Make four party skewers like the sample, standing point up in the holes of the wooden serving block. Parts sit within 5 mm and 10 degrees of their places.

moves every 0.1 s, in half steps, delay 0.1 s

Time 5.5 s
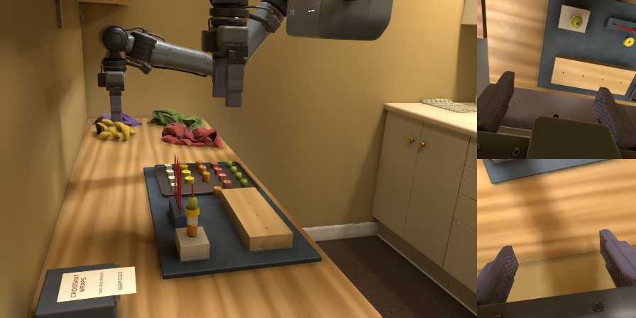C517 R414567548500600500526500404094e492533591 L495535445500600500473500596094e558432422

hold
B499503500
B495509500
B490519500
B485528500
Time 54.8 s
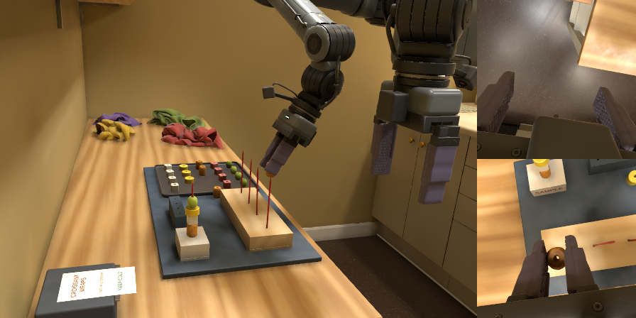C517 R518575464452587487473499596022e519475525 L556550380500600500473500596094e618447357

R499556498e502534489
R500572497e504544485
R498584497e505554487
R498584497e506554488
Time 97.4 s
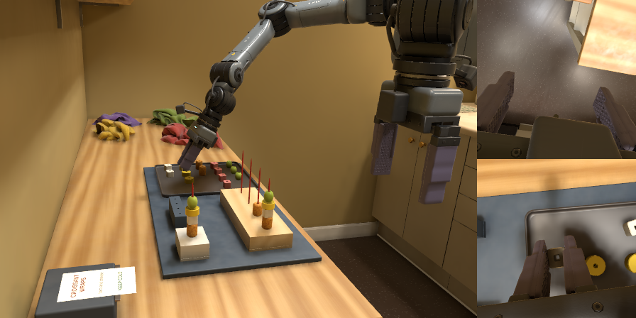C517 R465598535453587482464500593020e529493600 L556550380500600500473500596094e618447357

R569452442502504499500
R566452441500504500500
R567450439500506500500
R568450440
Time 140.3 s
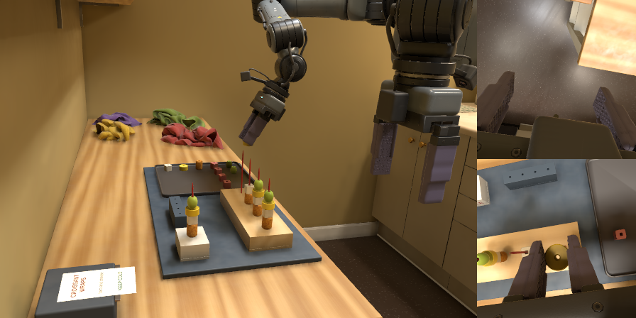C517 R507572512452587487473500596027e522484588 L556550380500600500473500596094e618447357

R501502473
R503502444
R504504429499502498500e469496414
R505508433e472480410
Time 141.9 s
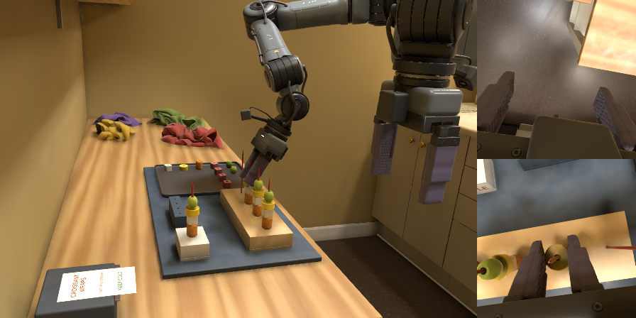C517 R508593496452587487474500597027e516496567 L556550380500600500473500596094e618447357

hold
hold
hold
hold
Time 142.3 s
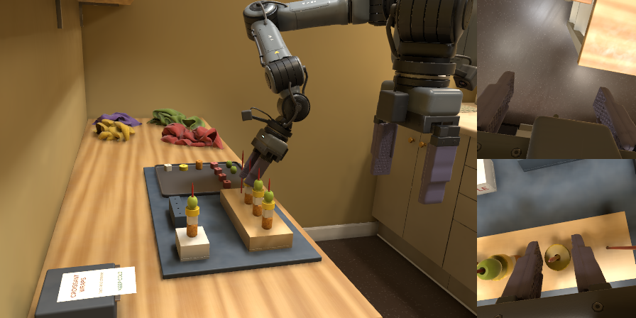C517 R508593496451586487474500597040e516496567 L556550380500600500473500596094e618447357

hold
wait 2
R527492508
R553484517
R552484529
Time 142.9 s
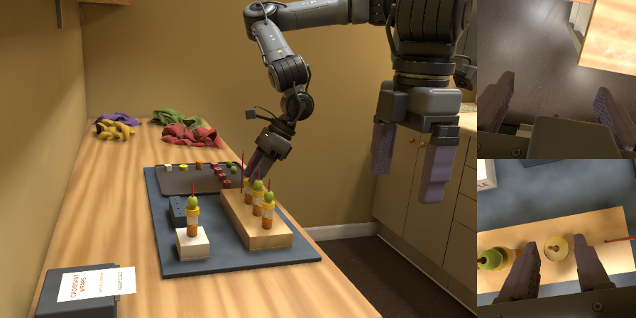C517 R512592497451586487474500597040e516496567 L556550380500600500473500596094e618447357

R534488545502500499497
R506494569e514482573
R485500586e530476613
R473506597e552476637
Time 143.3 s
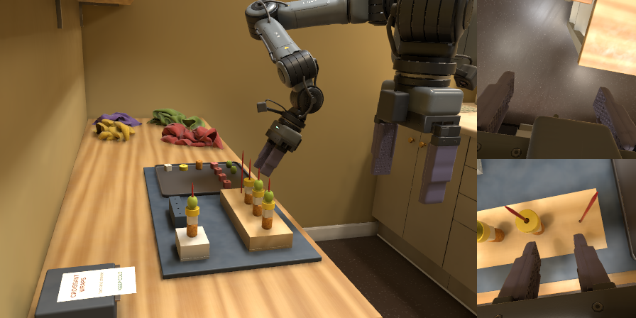C517 R517590509452587487474500597040e518495575 L556550380500600500473500596094e618447357

R472512600e576490647
R472514603497498500497e597494642
R472520603e604500625
R470522601e603504599
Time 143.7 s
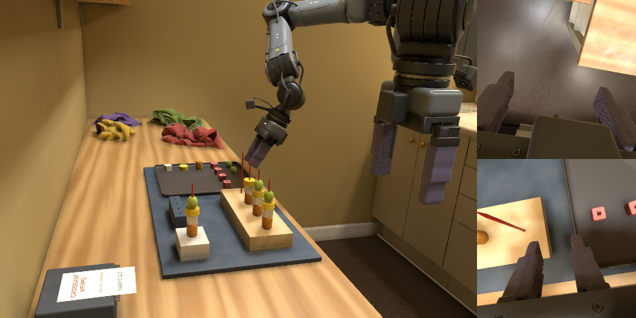C517 R511593532452587487474500596034e533492606 L556550380500600500473500596094e618447357

R470526601
R470528601
R471528598
R471526598
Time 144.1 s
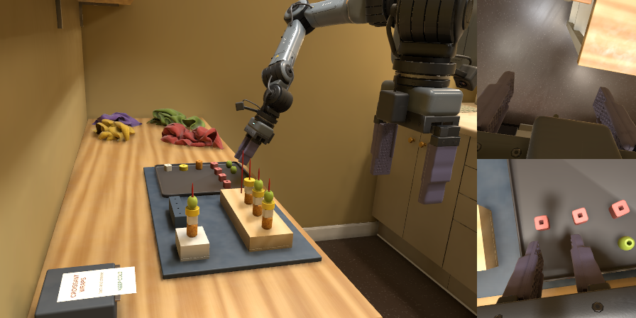C517 R504599554452587486473501596034e553491623 L556550380500600500473500596094e618447357

R473526594
R479520575
R485514552
R492508527
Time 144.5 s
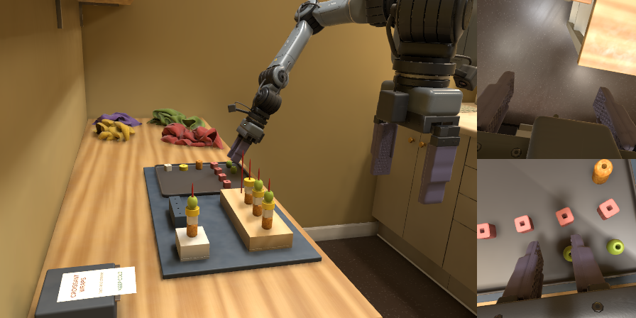C517 R499603573452587486473501596034e562490629 L556550380500600500473500596094e618447357

hold
hold
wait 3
R499500498
hold
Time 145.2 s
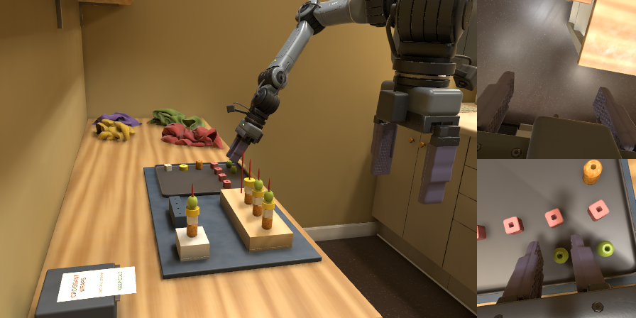C517 R498604575452587486473501596034e563490629 L556550380500600500473500596094e618447357

hold
R500500500
hold
R500504500
R503524500503500500500
R503542500503502500497
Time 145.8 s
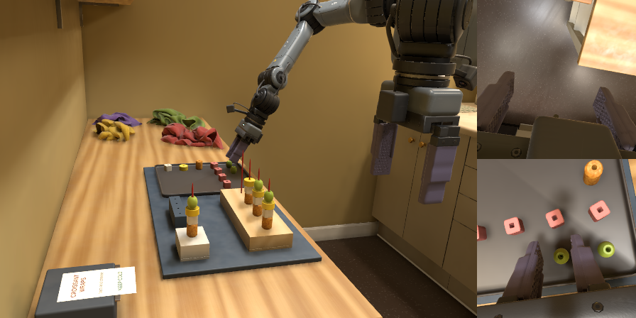C517 R498604575452587486473501596034e563490629 L556550380500600500473500596094e618447357

R502544499
R500532500e489520491
R501518502
R503506500500500500497
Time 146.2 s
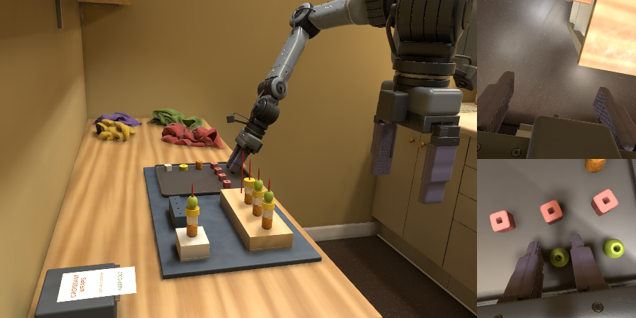C517 R498613575452587488474499597031e558495626 L556550380500600500473500596094e618447357

hold
R500500500500500500497
R500500500
R500500500500500500497
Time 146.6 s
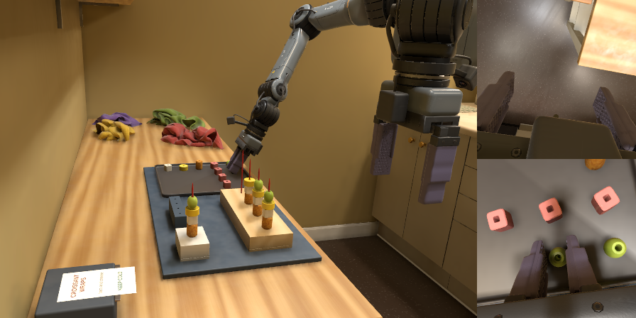C517 R498614575452587488474499597025e558495626 L556550380500600500473500596094e618447357

hold
R500500500500500500497
hold
R499496498
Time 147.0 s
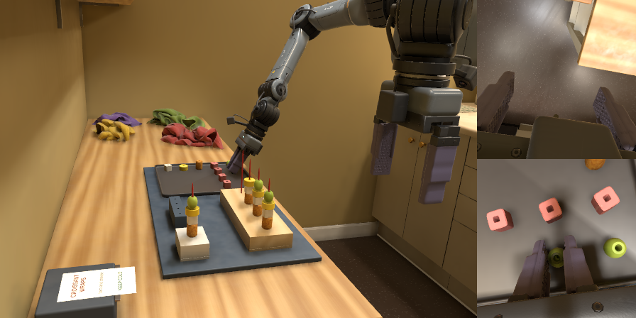C517 R498614575452587488474499597020e558495626 L556550380500600500473500596094e618447357

R501474492
R502450482
R506440459
R507440437
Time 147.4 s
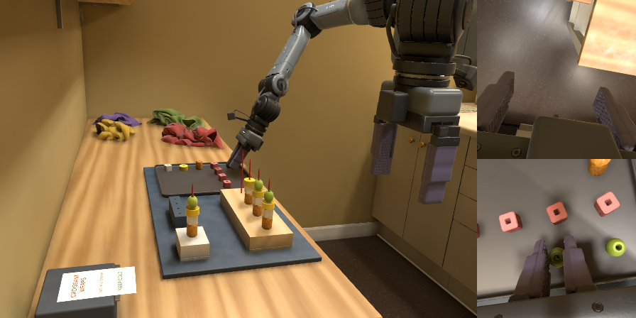C517 R499608573452587488474499597020e561493628 L556550380500600500473500596094e618447357

R510442423
R509444418500498500500
R509444415
R509442415
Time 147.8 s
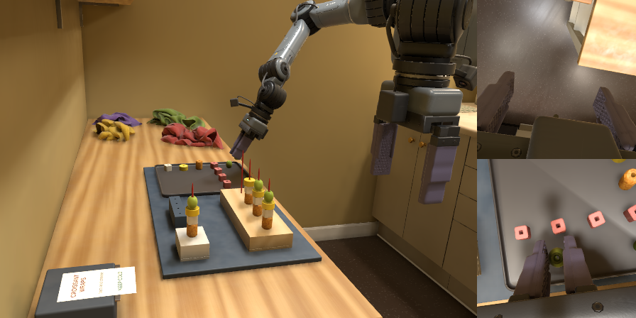C517 R501593555452587487473499596020e556491625 L556550380500600500473500596094e618447357

R511442417e439496462
R511444417e429492450
R511444417e421492438
R509446415e416490425
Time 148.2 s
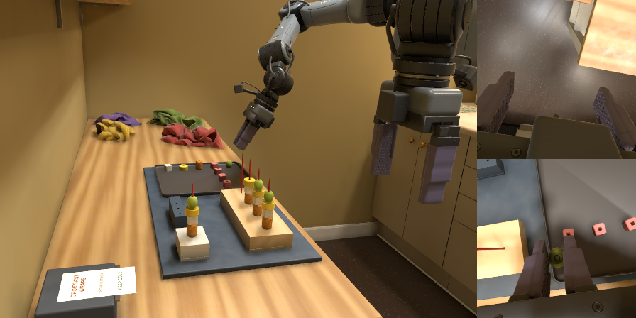C517 R503582538452587487473499596020e545491618 L556550380500600500473500596094e618447357

R511458414499500498500e420490410
R511470414e425490403
R511486432
R508494448
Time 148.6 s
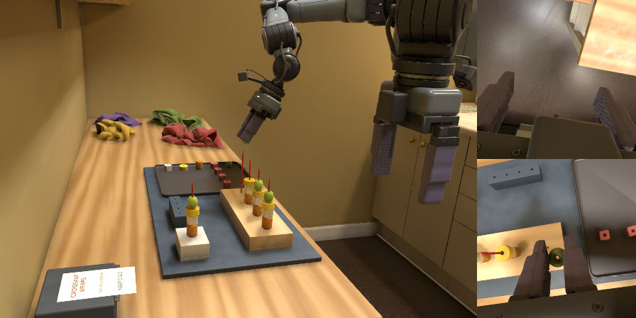C517 R506572520452587486473500596020e528489599 L556550380500600500473500596094e618447357

R503500473
hold
hold
hold
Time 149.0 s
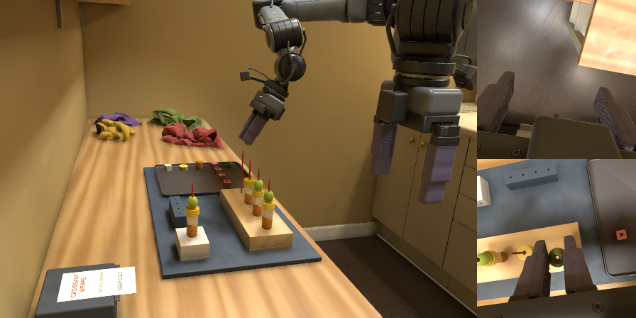C517 R507572512452587486473500596020e523489590 L556550380500600500473500596094e618447357

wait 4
R501500502
hold
hold
hold
R502502472501502502500e477494457
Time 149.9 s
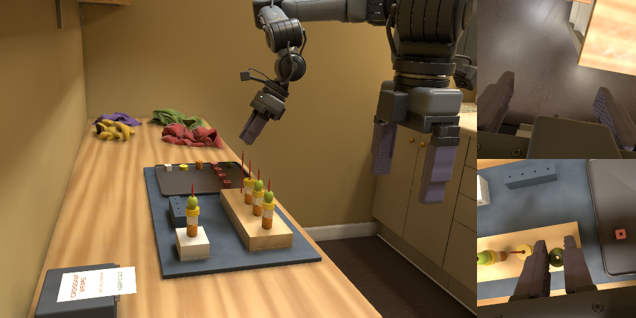C517 R507572513452587486473500596020e523489591 L556550380500600500473500596094e618447357

R504502443e461478413
R503504427e462474400
R504506436e473484412
R503508452
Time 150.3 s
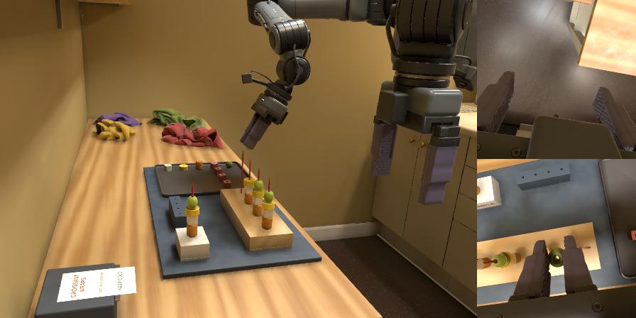C517 R508572503451586487474500597020e517485576 L556550380500600500473500596094e618447357

R501514473
R501520492
R502526499
R503534500
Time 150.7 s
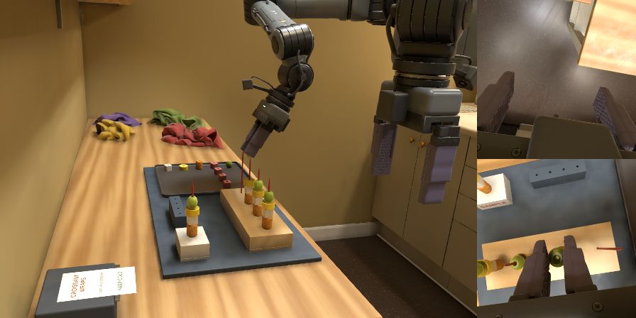C517 R508575496451586487474499597020e515487567 L556550380500600500473500596094e618447357

R501540502
R501544502498500501500
R501544502
R501534502
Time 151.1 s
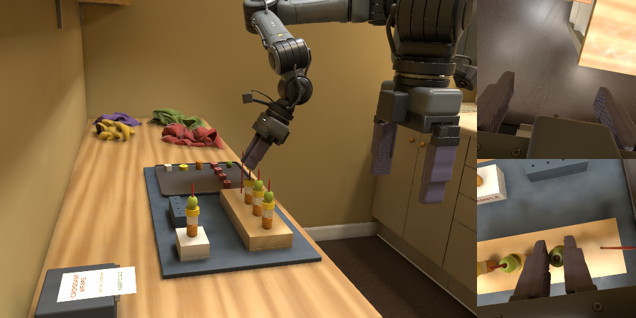C517 R508584496451586487474500597020e516492567 L556550380500600500473500596094e618447357

R500520500
R500510500
R500504500500500500513
hold
